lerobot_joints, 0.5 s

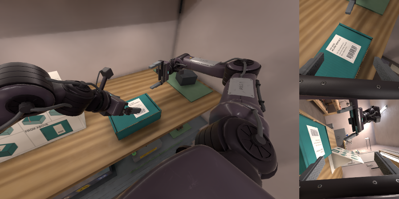R joints 104 78 -119 72 -30 102 -38, 469 -376 187, -6 100 2, 11 -2 99, 110. L joints 90 16 -70 110 -67 -7 108, 399 -175 180, 17 -67 -72, -97 -25 1, 110. Torso joints 668. Base. Head -41 45. Camera 117 -56 501, 53 -46 -71, -65 -76 0
{"right_j1.pos": 104.2, "right_j2.pos": 77.9, "right_j3.pos": -118.6, "right_j4.pos": 72.3, "right_j5.pos": -30.3, "right_j6.pos": 102.3, "right_j7.pos": -38.1, "right_grip.pos": 100, "left_j1.pos": 89.7, "left_j2.pos": 15.6, "left_j3.pos": -70.0, "left_j4.pos": 110.3, "left_j5.pos": -66.9, "left_j6.pos": -7.4, "left_j7.pos": 107.5, "left_grip.pos": 100, "t1.pos": 667.7, "forward.pos": 0.0, "left.pos": 0.0, "turn_left.pos": 0.0, "pan.pos": -40.7, "tilt.pos": 45.0}

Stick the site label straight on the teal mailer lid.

{"done": true}
